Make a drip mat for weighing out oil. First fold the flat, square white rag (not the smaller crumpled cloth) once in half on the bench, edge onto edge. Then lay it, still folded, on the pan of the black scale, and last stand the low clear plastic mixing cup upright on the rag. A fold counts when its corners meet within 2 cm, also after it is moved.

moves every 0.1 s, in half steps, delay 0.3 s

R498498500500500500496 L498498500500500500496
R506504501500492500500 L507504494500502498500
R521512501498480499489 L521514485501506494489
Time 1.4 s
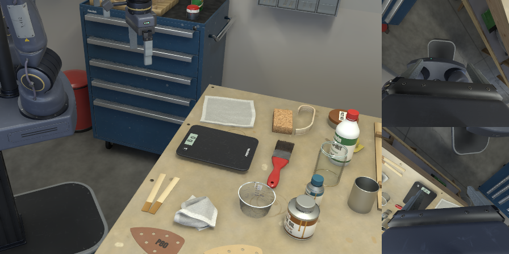C534 R469630527500600500457500591110e392567510 L430622597500600500543500410110e360564632

R538520503496464499500 L540526470501512487500
R552528504494452499493 L554534460501516485483
R565534505492444500500 L565540453500520484500
R569538506491438498492 L572544448500520482492
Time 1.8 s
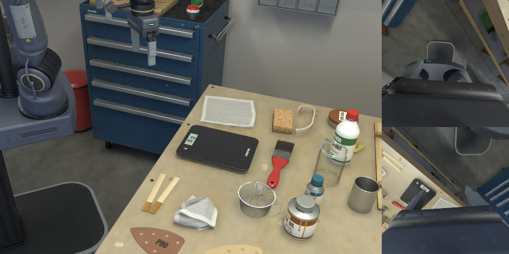C534 R473633528500600499445501583099e398567510 L435625593504600500539499408099e363565630

R569536504493436498500 L572544448499520480500
R569536504493436498493 L570544448499522480493
R567536504493438498500 L568542449499522480500
R569536506491436498492 L572544448499520480492
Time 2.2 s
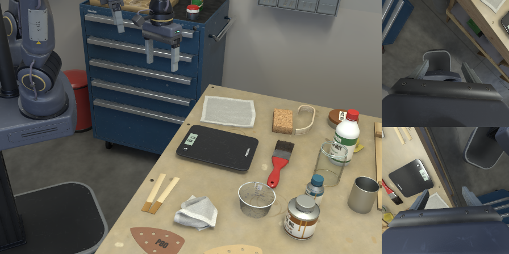C534 R486640528502600494418505557084e409569509 L448633584515599499526496404084e370566624

R569536504491436498500 L572544448499520480500
R569536504493438498493 L572544448499522480493
R567536504493438498500 L572544448499522478500
R569536506491436498492 L572544448499520478492
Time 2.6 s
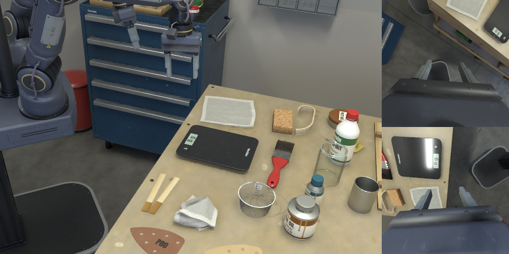C534 R504649529507599490401507507069e427575510 L465644571529596496509493401069e383572614

R567536506491438498500 L570542450501520479500
R569536506493438498493 L570542450501520479493
R567536504493438498500 L570542450499520480500
R566536502491436498492e555552497 L570542448499522480492
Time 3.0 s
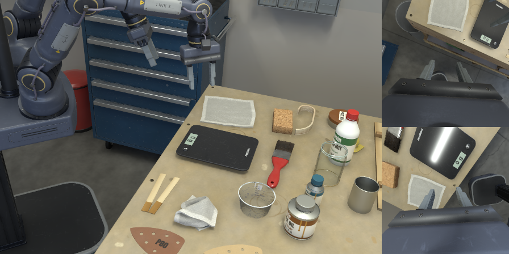C534 R519657530512599489408507461054e439583510 L481654560542590490492493401054e393579607

R559530504491436498500 L565538453499522480500
R540520503493438498496 L551530465499520480496
R533518502493442498500 L542526469500518482500
R540526503494448499500 L540530470500516484500
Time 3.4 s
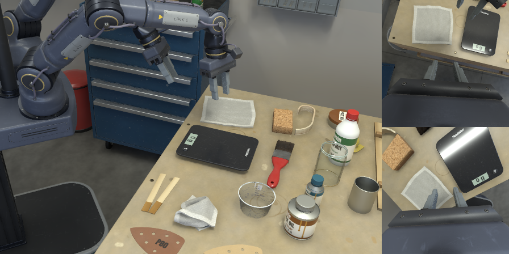C534 R533665531517598491435504424039e450593510 L496663549552584483476496403039e403589600

R554546503496460499500 L550546467499514488500
R564566503498474499500 L558564466500508492500
R558568502498484499500 L550568469499506494500
R539554501498490499500 L534556479499504496500
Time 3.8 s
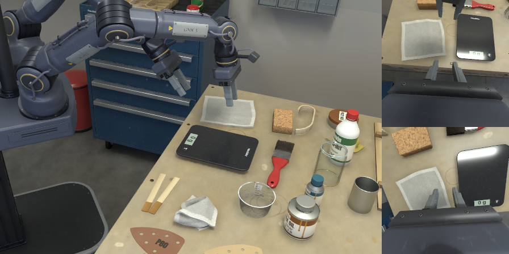C534 R543672531521598494468501405035e457601510 L506671542559578476464499407035e410599597

R519530502500494498500 L516532490499502496500
L503512495
R498498500 L498498500
hold
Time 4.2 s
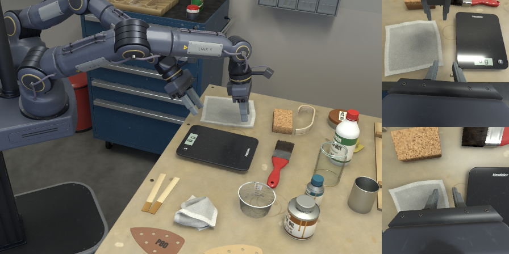C534 R553684531521598495477500403035e465613514 L515683537560576474461500408035e417613593

R498498500
hold
hold
R496494501 L494496501
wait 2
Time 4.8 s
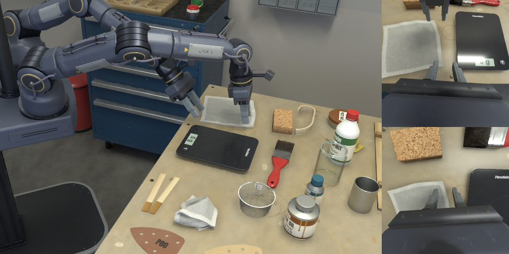C534 R553684531522597495477500403035e465613514 L515683537560576474461500408035e417613593

R497498503
hold
hold
R500502500 L500500502500502500500
R502506501 L503504503500504500500
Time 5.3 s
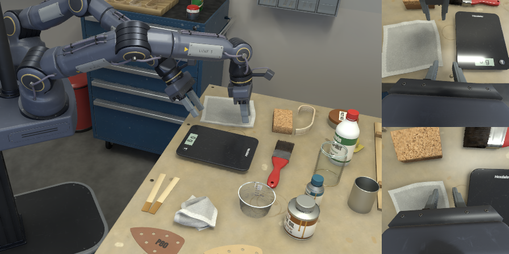C534 R553684531522597495477500403035e465613514 L515683537560576474461500408035e417613593

R505508503 L503508503500504500500
R505506503 L503508503500504500500
R504506501 L502506501500506498500
R504506501498498499500 L503506503500506498500
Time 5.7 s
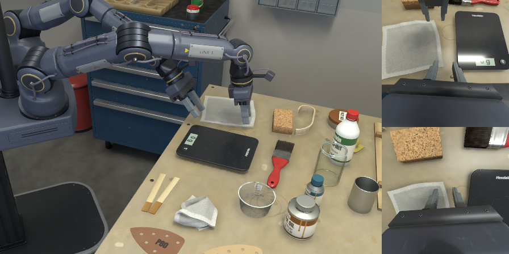C534 R554685531522597495477500403035e466615515 L516684537560576473459500409035e418614594

R505506503 L503506503500506500500
R503506503500500500500 L503506503500504500500
R503506503 L502506501500504500500
R502506501 L502506501500504500500
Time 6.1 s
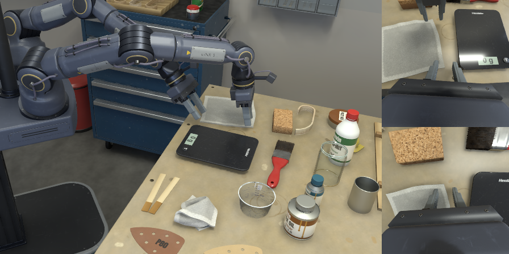C534 R555687532522597494478499403035e467617516 L517686537559575471455500411035e420616595

R502506501 L500506502
R498506500 L499506502
R496506501 L496506501
R496506501 L496508501
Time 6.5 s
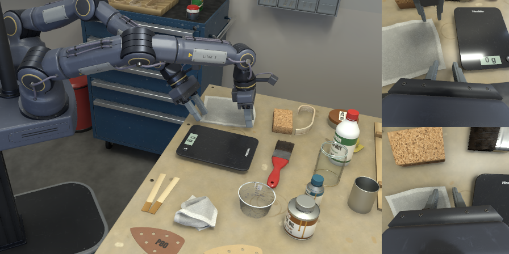C534 R557689532522597495477500403035e468619517 L518688538558576469453500412035e421618596

R498510500 L496510501
R498510500 L496510501
R496510501 L496510501
R496508501 L496510501
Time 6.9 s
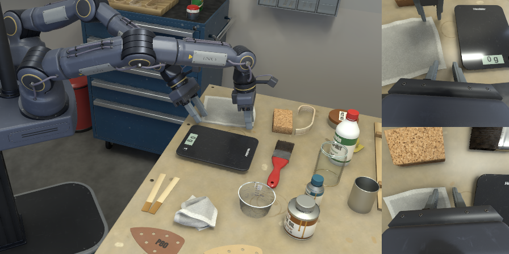C534 R557691532522597495477500403035e468620517 L518690538558576469453500412035e421619596

R496496501 L496498501
hold
R498498500 L498498500
hold
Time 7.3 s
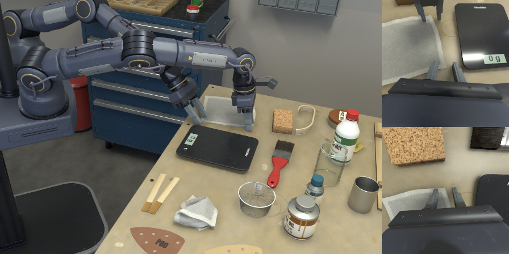C534 R557692532522597495477500403035e468620517 L518691538558575469453500412035e422620596

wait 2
R496500501 L496500501
R496502501500500500491 L498502500500500500491
hold
R498502499500500500482 L500502498500500500482
hold
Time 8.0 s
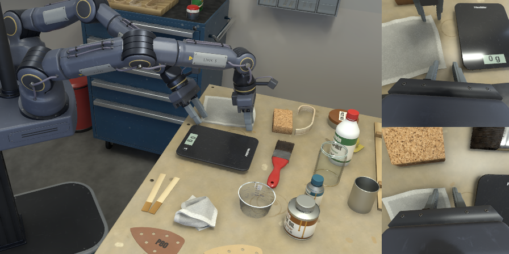C534 R557692532522597495477500403035e469620517 L518691538558575469453500412035e422620596

R497502497498500500472 L499502496500500500491
R497502495 L499502496500500500491
L499502496500502500495
R497502495 L500502498
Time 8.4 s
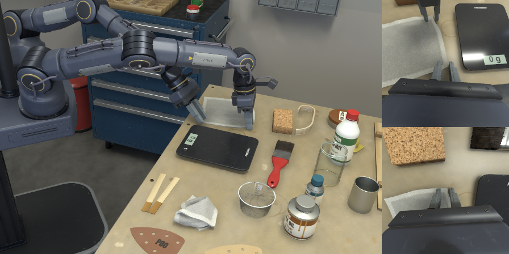C534 R557692532522597495477500403010e469620517 L518691537558575469453500412010e422621595

L500502498
R497502497
hold
hold
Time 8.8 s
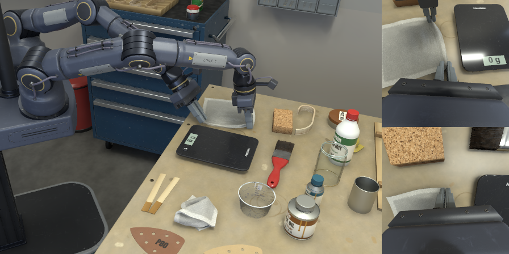C534 R557692531522597495478500403003e469620517 L519691537558575469452501412004e422622595

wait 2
R500478508501498498500 L498480511500496502500
R501456520503494497500 L499456523501494504500
R502440541505490497500 L504440540501492504500
R503444555505490497500 L505444554501492506500
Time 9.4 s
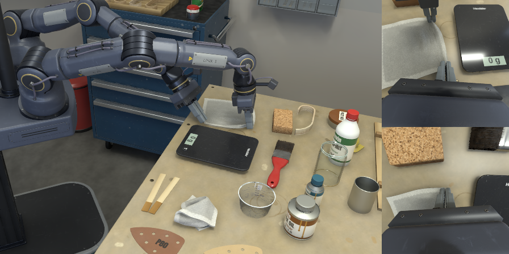C534 R557692531522597495478500403003e468620517 L519691537558575469453501412002e422621595

R506454567505490497500 L506458568501492506500
R508472576507490496500 L508474574501492506500
R507490581507490496500 L510492582501490504500
R507506579505490497500 L509508578501490504500
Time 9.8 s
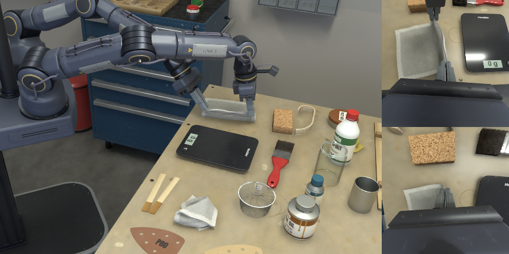C534 R558681540524597500484504401003e468616521 L520680546557578473458500409002e421614601

R507526572507488494500 L507528572503490505500
R507540562507488494500 L505542563503490505500
R502546543507490496500 L502548543501492504500
R501540529505492497500 L500542527501494504500
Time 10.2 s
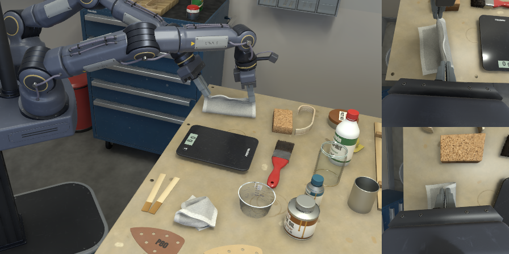C534 R560680557526596506492509401003e470620529 L523680562556580478464499407002e422611609

R499524513 L499526513
hold
R496498499
hold
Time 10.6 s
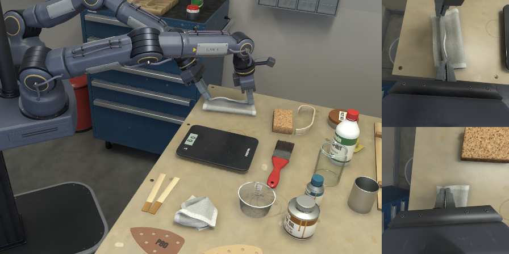C534 R562689565528595512498513401003e472624530 L524689570554582482469500405002e424615611

hold
R498496509 L498498511
R500494518 L498496519
R499496521 L499496523
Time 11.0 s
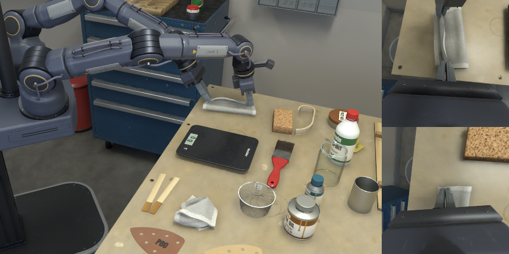C534 R561690565528595512498513401003e472624530 L524689571554582482469500405002e424615611

R498500517500500500521 L500498516500500500521
L498500511
hold
hold
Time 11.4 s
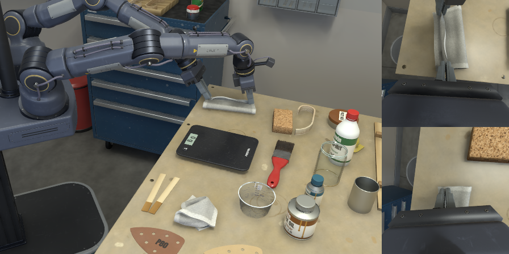C534 R562689568528595512498513401003e472625533 L525689574554582482469500405002e424614613

hold
hold
hold
hold
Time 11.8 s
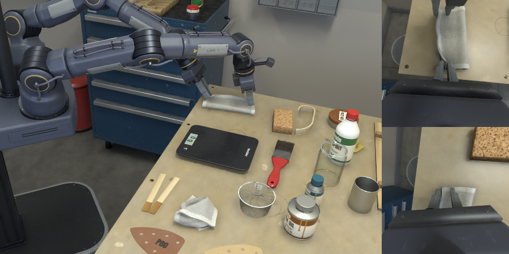C534 R562690569528595512498513401024e472625533 L525690575554582482469500405022e424614614

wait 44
L498500499500500498495
L497502497500500498490
L495502495500500500490
L495500495500500500490
L497498495500500500492
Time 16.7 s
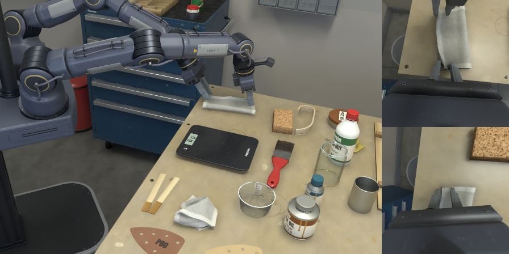C534 R562690569528595512498513401024e472625533 L525690575554582482469500405023e424614613

L497498497500500500493
L498498499500500500493
L496498501500500500495
hold
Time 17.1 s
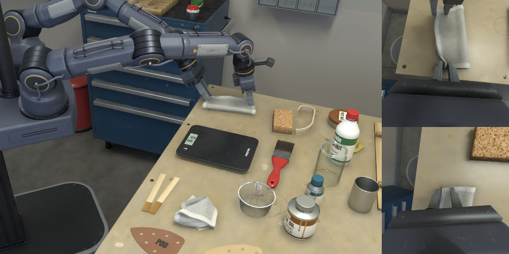C534 R562690569528595512498513401024e472625533 L524690573554582482469500405013e424614613

hold
hold
hold
L498484507
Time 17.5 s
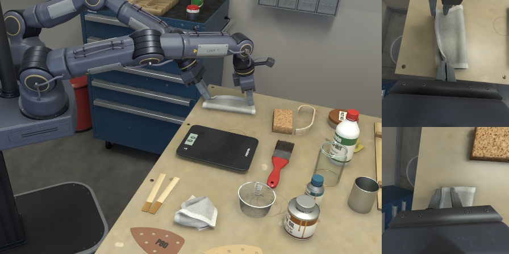C534 R562690569528595512498513401024e472625533 L524690573554582482469500405002e424614612

L498470511
L501472520
L501488529
L501506529
L500518518
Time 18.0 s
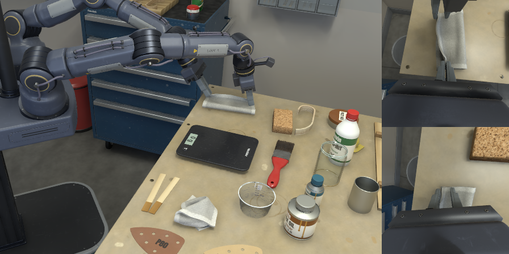C534 R562690569528595512498513401024e472625533 L525686575554582482469500405002e424612614

L498516509
hold
hold
hold
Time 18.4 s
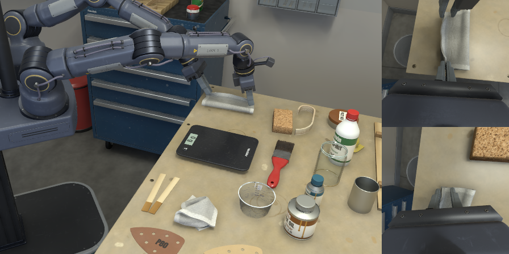C534 R562690569528595512498513401024e472625533 L525689579554582482469500405002e424613617

L498498507
L500498510500500500511
hold
hold
L496498501
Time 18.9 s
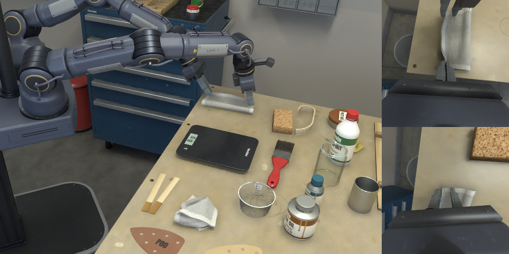C534 R562690569528595512498513401024e472625533 L525689580554582482469500405002e424613617

hold
hold
hold
hold
